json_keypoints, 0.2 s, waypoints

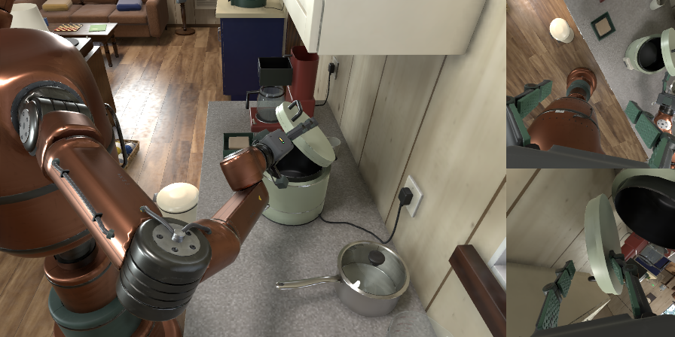R 536 -451 337, 99 7 -12, -14 54 -83, 68. L 430 -38 626, 0 0 -100, 0 -100 0, 138. Camera -162 -891 847, 59 52 -62, 67 -74 2
{"right": {"points": [417.0, -460.1, 352.1, 542.1, -475.2, 373.7, 529.3, -427.3, 300.6]}, "left": {"points": [430.1, -38.5, 746.4, 430.2, -117.4, 626.4, 430.0, 40.6, 626.4]}}

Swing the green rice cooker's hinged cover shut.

{"right": {"points": [398.0, -440.2, 330.5, 522.5, -450.6, 357.5, 511.6, -414.3, 278.0]}, "left": {"points": [430.3, -38.0, 746.4, 430.4, -117.1, 626.4, 430.2, 40.9, 626.3]}}
